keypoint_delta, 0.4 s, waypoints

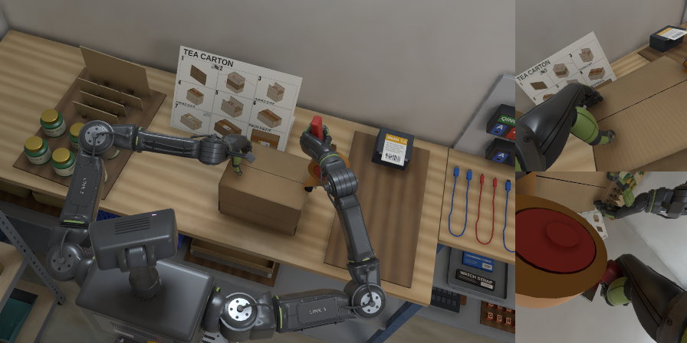R 260 1178 871, 33 4 94, -90 32 30, 0, tips 10 55 110, 20 35 77, 6 37 76, -8 26 75, -19 27 75. L 51 1373 870, 24 97 -3, -31 4 -95, 67, tips 16 -8 124, 21 -90 126, 4 -91 125, -12 -89 122, -28 -93 108. Base. Camera 1582, 6 85 52, 100 -7 0

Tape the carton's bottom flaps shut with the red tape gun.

R469506511501501501502504500t503518490i499498495m500497493r500500496l502499494 L500509499499502496502501504t498503500i500501500m500500500r499498500l500500500 B500500500
